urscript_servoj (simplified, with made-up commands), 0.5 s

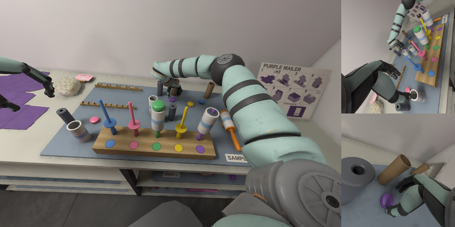R joints 105 52 -112 65 -127 102 -87, 630 -363 874, 0 0 -100, 0 -100 0, 48, tips 13 9 105, 18 70 106, 3 70 105. L joints 100 70 -56 106 132 -84 26, 491 117 1106, 0 1 -100, -48 88 1, 48, tips 13 -9 104, 18 -70 105, 3 -70 105. Torso joints 187. Base. Head -29 37. Camera 172 -43 1304, 56 -39 -73, -48 -87 10
right: servoj([1.8271, 0.9018, -1.9578, 1.1317, -2.2194, 1.7789, -1.5149])
right: rq_move(102)
right: set_thumb([0.013, 0.009, 0.105])
right: set_index([0.018, 0.070, 0.106])
right: set_middle([0.003, 0.070, 0.105])
left: servoj([1.7499, 1.2269, -0.9712, 1.8536, 2.3079, -1.4713, 0.4497])
left: rq_move(102)
left: set_thumb([0.013, -0.009, 0.104])
left: set_index([0.018, -0.070, 0.105])
left: set_middle([0.003, -0.070, 0.105])
set_torso([0.187])
set_base([0.000, 0.000, 0.0000])
set_head([-0.5145, 0.6459])

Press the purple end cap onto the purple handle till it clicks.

right: servoj([1.7729, 0.8705, -1.9479, 1.0983, -2.2216, 1.7382, -1.4808])
right: rq_move(169)
right: set_thumb([0.013, 0.020, 0.105])
right: set_index([0.018, 0.058, 0.106])
right: set_middle([0.003, 0.058, 0.105])
left: servoj([1.7501, 1.2276, -0.9709, 1.8547, 2.3081, -1.4713, 0.4502])
left: rq_move(101)
left: set_index([0.017, -0.070, 0.105])
set_base([0.000, 0.000, 0.0005])
